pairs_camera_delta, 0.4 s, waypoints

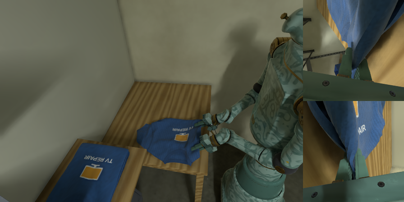R 306 166 1266, -73 35 58, -63 -67 -39, 8. L 254 291 1126, -77 48 42, 63 67 40, 8. Base. Camera 1042, -12 -76 -64

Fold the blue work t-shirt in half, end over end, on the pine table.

R: position x=+32 y=+22 z=+10 rotation rx=-1.7 ry=+4.0 rz=-4.4 grip=-1 | L: position x=+31 y=+22 z=+10 rotation rx=-1.4 ry=+3.7 rz=-4.0 grip=-2 | base forward=+0 left=+0 turn_left=+0.0
